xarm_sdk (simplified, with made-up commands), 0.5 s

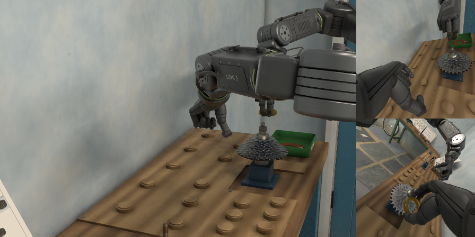R 413 -56 165, 0 0 -100, -1 100 0, 37, tips 13 13 104, 20 62 105, 5 63 105, -9 36 47, -18 35 43. L 469 178 167, -18 -20 -96, -74 67 -1, 30, tips 12 -10 91, 13 -69 92, 5 -37 63, -8 -34 55, -18 -33 50. Base. Camera 155 1147 498, 37 -88 -28, -92 -39 -1
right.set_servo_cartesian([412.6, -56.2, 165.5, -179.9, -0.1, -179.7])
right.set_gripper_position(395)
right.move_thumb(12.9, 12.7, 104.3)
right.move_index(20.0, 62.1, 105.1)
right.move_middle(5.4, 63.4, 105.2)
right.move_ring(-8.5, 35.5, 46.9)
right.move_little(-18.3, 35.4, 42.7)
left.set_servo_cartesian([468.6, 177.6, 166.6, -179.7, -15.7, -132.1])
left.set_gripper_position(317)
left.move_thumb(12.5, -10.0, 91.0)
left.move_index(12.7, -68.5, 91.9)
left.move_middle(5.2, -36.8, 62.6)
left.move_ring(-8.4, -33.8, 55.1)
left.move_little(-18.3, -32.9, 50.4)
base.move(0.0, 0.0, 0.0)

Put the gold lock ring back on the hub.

right.set_servo_cartesian([411.3, 3.3, 164.3, -180.0, -0.1, -171.8])
right.set_gripper_position(237)
right.move_thumb(14.0, 30.6, 100.6)
right.move_index(18.9, 52.9, 103.4)
right.move_middle(5.2, 52.9, 102.3)
right.move_ring(-8.6, 35.7, 46.6)
right.move_little(-17.9, 34.9, 42.8)
left.set_servo_cartesian([468.5, 177.9, 166.6, -179.7, -15.8, -132.1])
left.set_gripper_position(318)
left.move_index(12.3, -68.4, 91.8)
left.move_middle(4.5, -36.8, 62.1)
left.move_ring(-8.7, -33.9, 55.8)
left.move_little(-17.7, -32.2, 49.9)
